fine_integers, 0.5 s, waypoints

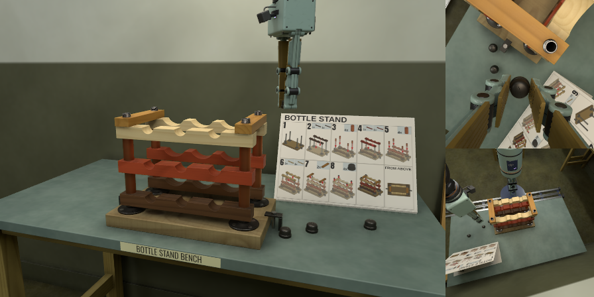R 821 -347 338, 0 -1 -100, 88 47 0, 31. Base. Camera -90 -447 412, 93 28 -23, 29 -96 0
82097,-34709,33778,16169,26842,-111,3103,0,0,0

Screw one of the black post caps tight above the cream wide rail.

82481,-27603,34288,12170,28989,32,2124,5,14,-1
